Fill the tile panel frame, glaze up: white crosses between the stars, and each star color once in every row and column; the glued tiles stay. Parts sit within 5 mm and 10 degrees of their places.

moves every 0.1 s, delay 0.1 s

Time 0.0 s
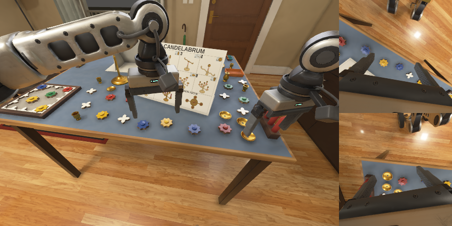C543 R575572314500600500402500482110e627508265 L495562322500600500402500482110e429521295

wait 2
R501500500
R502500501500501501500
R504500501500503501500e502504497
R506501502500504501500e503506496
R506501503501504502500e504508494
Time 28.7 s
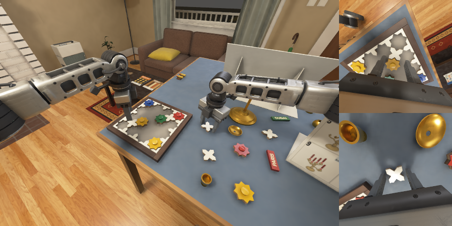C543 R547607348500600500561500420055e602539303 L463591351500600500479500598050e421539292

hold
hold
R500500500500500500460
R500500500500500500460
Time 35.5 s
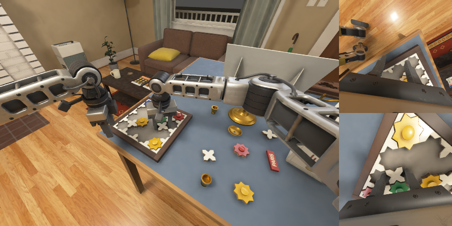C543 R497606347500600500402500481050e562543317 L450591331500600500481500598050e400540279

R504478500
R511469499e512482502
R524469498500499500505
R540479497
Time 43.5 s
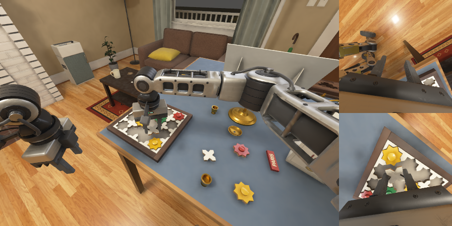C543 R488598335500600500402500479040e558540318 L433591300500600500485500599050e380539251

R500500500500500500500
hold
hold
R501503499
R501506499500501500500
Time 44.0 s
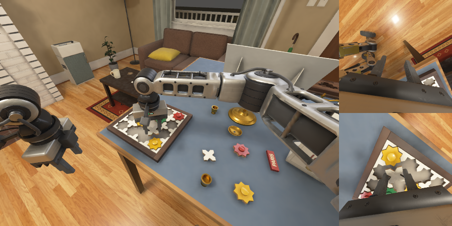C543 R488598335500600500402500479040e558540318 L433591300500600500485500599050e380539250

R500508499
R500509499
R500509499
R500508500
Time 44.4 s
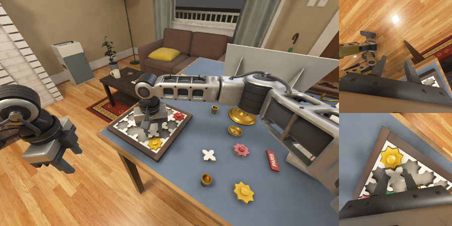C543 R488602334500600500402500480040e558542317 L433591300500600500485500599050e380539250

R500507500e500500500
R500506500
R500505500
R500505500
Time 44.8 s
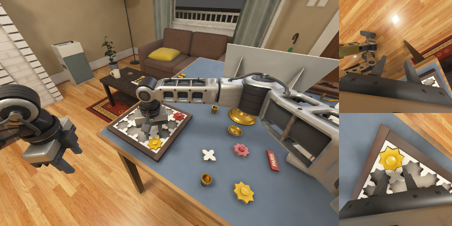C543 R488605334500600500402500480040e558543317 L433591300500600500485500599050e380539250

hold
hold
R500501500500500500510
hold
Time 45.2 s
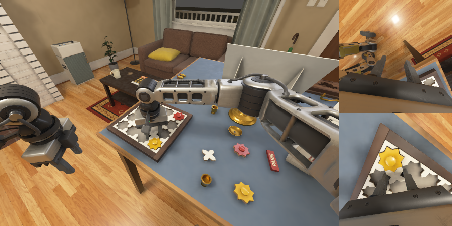C543 R488606334500600500402500480040e558543317 L433590300500600500485500599050e380539251

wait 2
R500500500
R500494500
R501486500
R504476499500501500500
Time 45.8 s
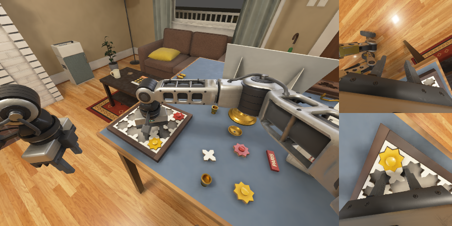C543 R488605334500600500402500480050e558543317 L433591300500600500485500599050e380539250

R509470496500503500505
R522472491500504500500
R536480486500505500500
R543490483499505500500e544493494
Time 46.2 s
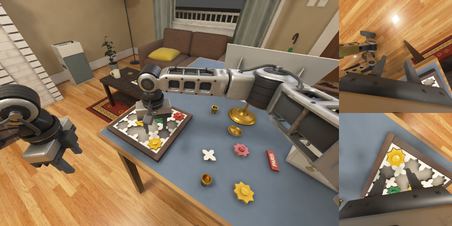C543 R493594332500600500401500484055e564538318 L433591300500600500485500599050e380539250

R545496482499505500500
R546499482500505500500
R546501481500505500500
R545502481499505499500
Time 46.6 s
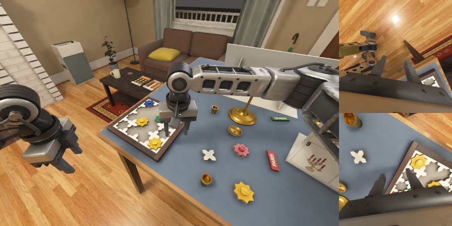C543 R513590325499600501400499491055e585536313 L433591300500600500485500599050e380539250

R545502482499505499500
R542505483499505500500
R537509485499505500500
R526514490500504499500
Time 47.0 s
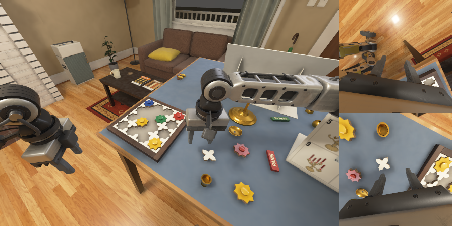C543 R532592317499600500400499499055e603536303 L433591300500600500485500599050e380539250

R516518494500503499500
R507516497
R502512499e501501499
hold
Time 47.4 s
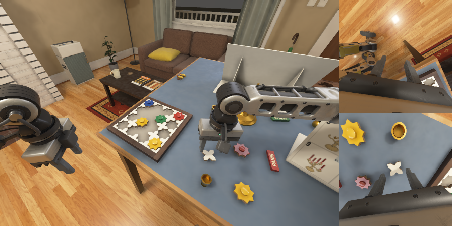C543 R540598314500600500400500504055e610539297 L433591300500600500485500599050e380539250

hold
R500500500
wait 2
R500504500
R500509500
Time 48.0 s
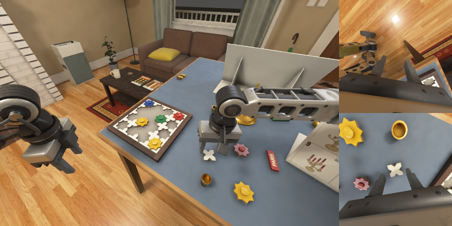C543 R540600314500600500400500504055e610538297 L433591300500600500485500599050e380539250

R500513500
R500515500
R500513501
R500510500
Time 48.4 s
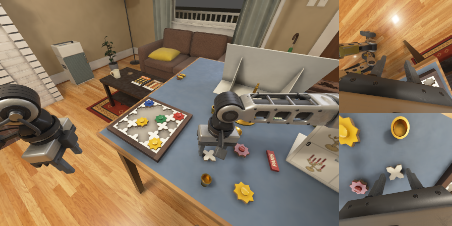C543 R540605314500600500400500504055e610540297 L433591300500600500485500599050e380539251

R499507500
hold
R500501500
R501500500500500500460
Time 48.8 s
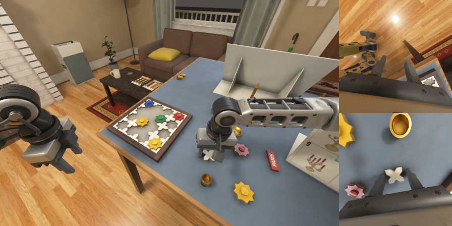C543 R540608314500600500400500504055e609542297 L433591300500600500485500599050e380539250

R501500500500500500460
R500500500500500500460
R500500500500500500490
R500500500500500500490
R500500500500500500490
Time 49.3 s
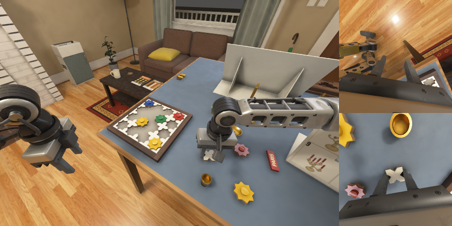C543 R540608314500600500400500504040e610542297 L433591300500600500485500599050e380539250

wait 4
R500493500
R499485500
R496474502500498500500
R490465505500497500500
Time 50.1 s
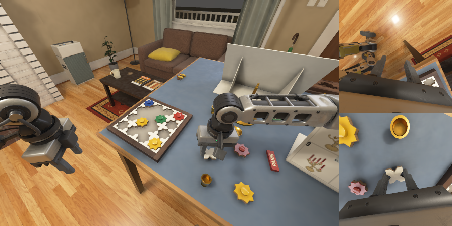C543 R540604314500600500400500503040e610541297 L433591300500600500485500599050e380539250

R477467510500496500500
R465475516499496500500e467491527
R458485519499496500500e459492529
R455494520500496500500
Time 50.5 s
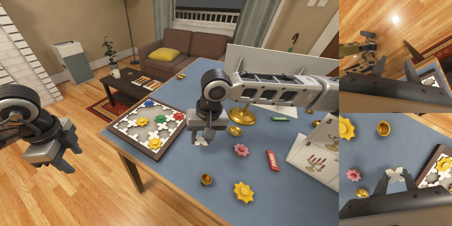C543 R528591319500600499400500497040e602536304 L433591300500600500485500599050e380539250

R453499521501496500500
R453499522501495501500
R453500522501495501500
R454500522501496501500
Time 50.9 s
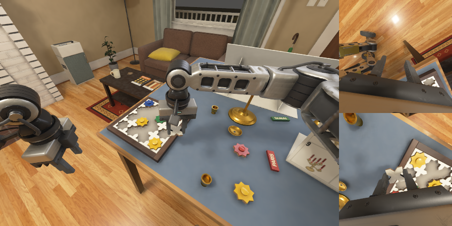C543 R508590328500600499400500490040e581536314 L433590300500600500485500599050e380539251

R454500522501496500500
R454501522501496500500
R456504520501496501500
R460507519501496501500
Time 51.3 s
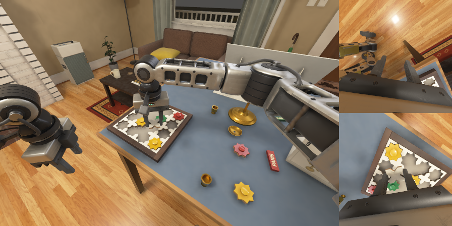C543 R487590337501600499401500484040e559536318 L433590300500600500485500599050e380539251

R470512514501497501500
R481517509501498500500e478504495
R492517506
R498513502500499500500
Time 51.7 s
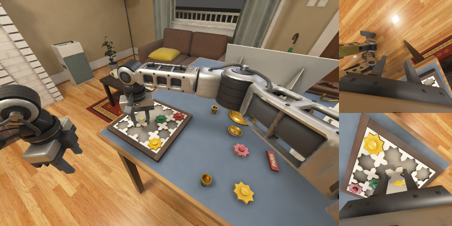C543 R476596343500600500402500480040e543538316 L433591300500600500485500599050e380539251

R500507500
hold
hold
R500503500500499500500
R500506500
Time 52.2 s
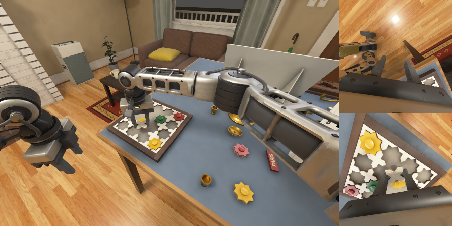C543 R475599343500600500402500480040e542539316 L433591300500600500485500599050e380539250

R500508500500499500500
R501509500
R501509500
R500508500
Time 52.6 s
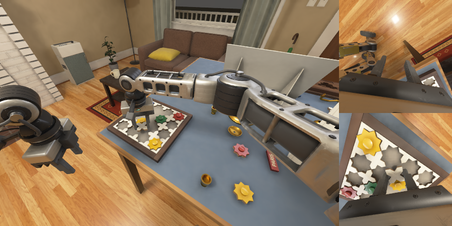C543 R476602343500600500402500478040e542541316 L433591300500600500485500599050e380539250

R500507500
R500507500
R500506500
R500504499
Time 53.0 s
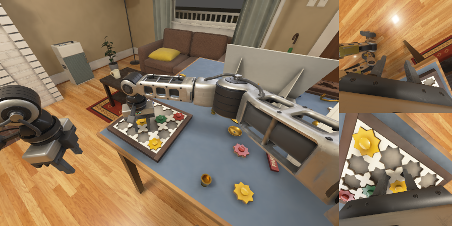C543 R476605343500600500402500478040e542543315 L433591300500600500485500599050e380539250

R500502500
R500501500
hold
hold
R500501500500500500510
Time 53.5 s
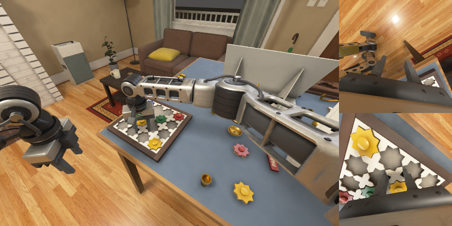C543 R476606343500600500402500478040e542543315 L433591300500600500485500599050e380539251

hold
hold
hold
R500496500
R500489500
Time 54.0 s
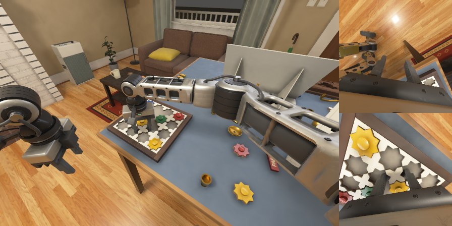C543 R476606343500600500402500478050e542543315 L433591300500600500485500599050e380539250

R503479499
R509469498
R521469495500500500487e526482507
R537478491
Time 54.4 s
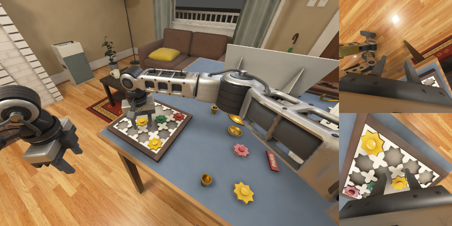C543 R477598342500600500402500478050e545540316 L433591300500600500485500599050e380539250

R548488488
R551495487
R551500487
R552501487
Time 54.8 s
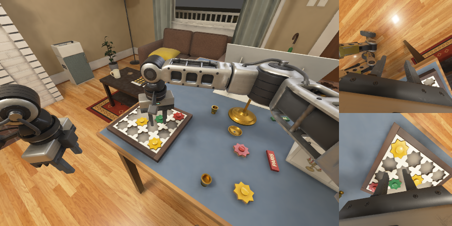C543 R496590338500600501402500478037e566536318 L433590300500600500485500599050e380539250

R552501487499500500500e552498486
R552501487e551496482
R551501487
R551501487
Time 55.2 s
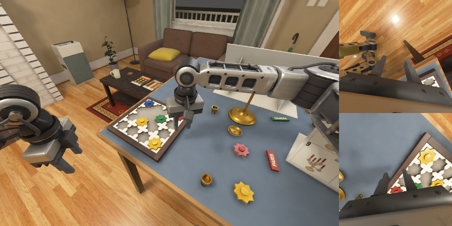C543 R519591332499600500402499478037e589535312 L433591300500600500485500599050e380539250

R552501487
R552501487
R551500487
R551500487
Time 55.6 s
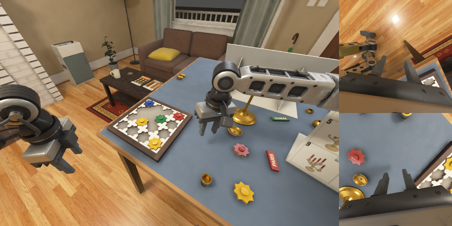C543 R542591326499600500402499478037e609535299 L433591300500600500485500599050e380539250

R550501488
R547503489
R539508490
R529513492
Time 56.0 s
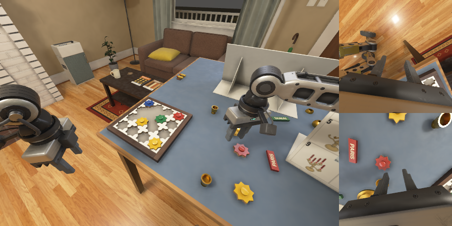C543 R563591321499600500402499478037e623533280 L433591300500600500485500599050e380539250

R517515495
R507514499
R502510500
hold
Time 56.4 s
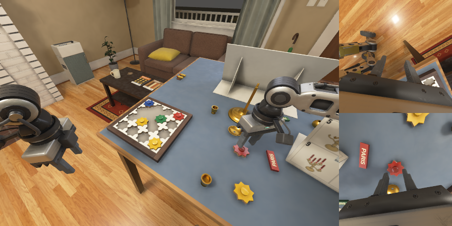C543 R572597319500600500402500478037e627533273 L433591300500600500485500599050e380539250

hold
hold
R499503501
R499507501
R500511501
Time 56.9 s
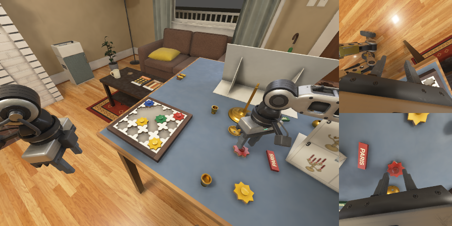C543 R572599319500600500402500478037e627533273 L433591300500600500485500599050e380539251

R500512501
R500510500
R500508500
R500506500
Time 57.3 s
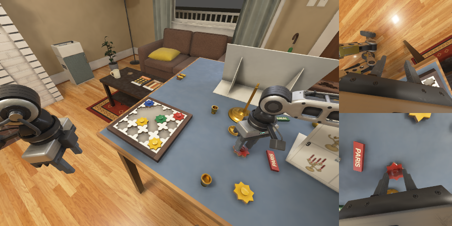C543 R572604319500600500402500478037e627534274 L433591300500600500485500599050e380539250

R500503500
hold
R500500500500500500463
hold
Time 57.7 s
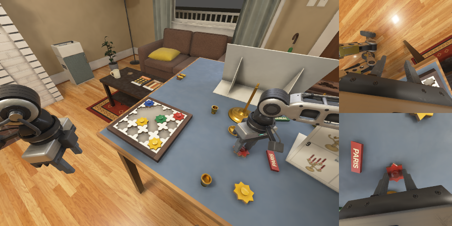C543 R572605319500600500402500478037e626535274 L433591300500600500485500599050e380539251

hold
hold
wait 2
R500493500
R499484500
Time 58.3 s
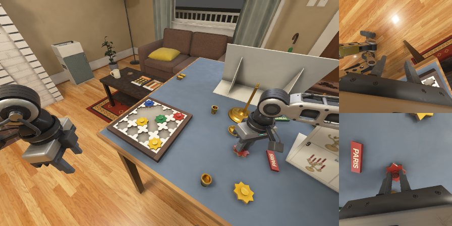C543 R572605319500600500402500478020e626535274 L433591300500600500485500599050e380539250

R495473501
R489465502500499500500
R475467504e490495521
R461475505e482495534
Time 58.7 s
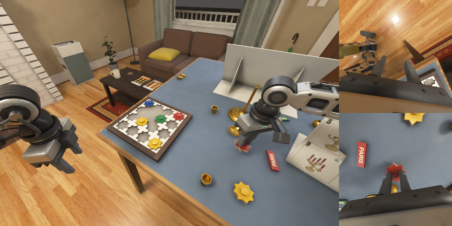C543 R569594320500600500403500478020e626533275 L433591300500600500485500599050e380539250

R453486507
R450495507500499500500
R449499508
R448500508
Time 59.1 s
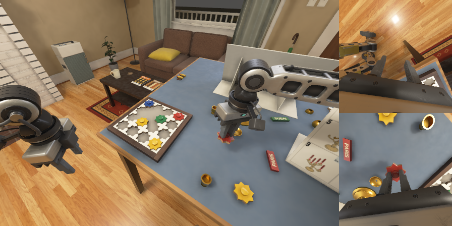C543 R550587322500600500403500477020e616533292 L433591300500600500485500599050e380539250

R448500507e458501535
R449500507e458500530
R449499508501499501500e457499526
R449500507
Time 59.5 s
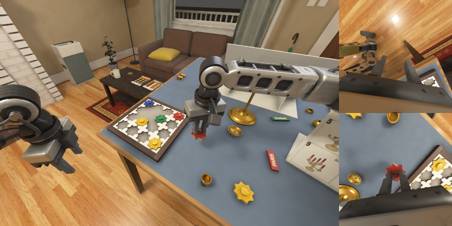C543 R527587325500600500403500476020e597534307 L433591300500600500485500599050e380539250

R449500507500499500500
R449499508
R449500508
R449500507
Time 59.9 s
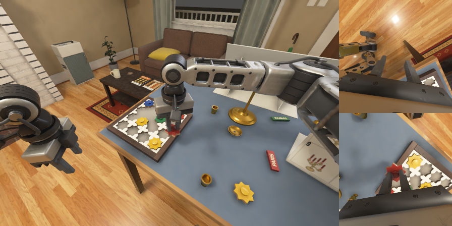C543 R505587329501600500403500475020e575534316 L433590300500600500485500599050e380539251

R451503507
R456506507501499501500
R467512505
R479516504
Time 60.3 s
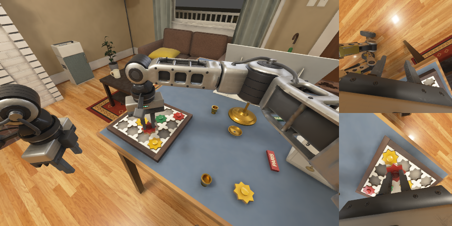C543 R483588332500600500403500475020e554535318 L433590300500600500485500599050e380539251

R491516502e489504499
R498512501
R500506501
hold
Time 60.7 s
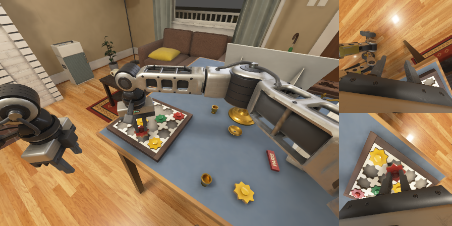C543 R477594333500600501403500474020e548537317 L433590300500600500485500599050e380539251

hold
hold
R501503499
R501506499
R501508500
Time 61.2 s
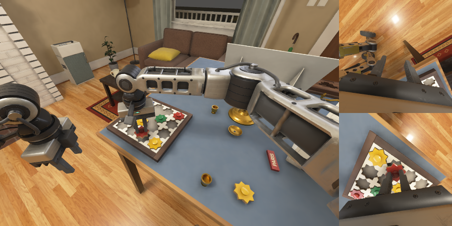C543 R477595332500600501403500474020e548537317 L433590300500600500485500599050e380539251

R501509500
R501509499
R500508500
R500507500
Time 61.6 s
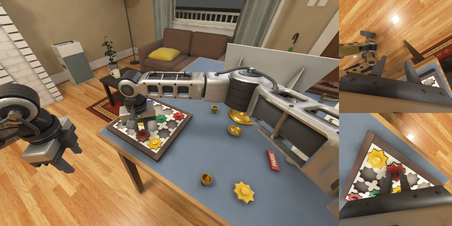C543 R478599332500600500403500474020e549539317 L433590300500600500485500599050e380539251

R500506500
R500505500
R500504500
hold
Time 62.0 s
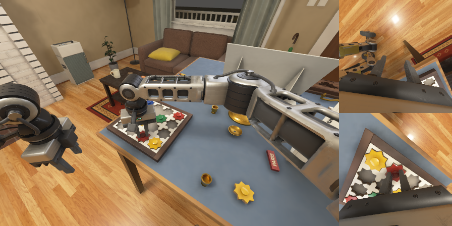C543 R478602332500600501403500474020e548541317 L433590300500600500485500599050e380539251

R500501500
hold
hold
R500501500500500500514
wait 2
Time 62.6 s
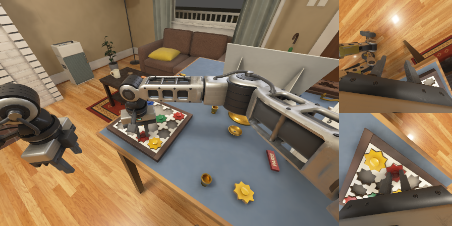C543 R478602332500600500403500474034e548541317 L433590300500600500485500599050e380539251

hold
R500498500 L500497502
R500491500 L501491504
R504481500 L502482508
R511473498500501500500 L503472512
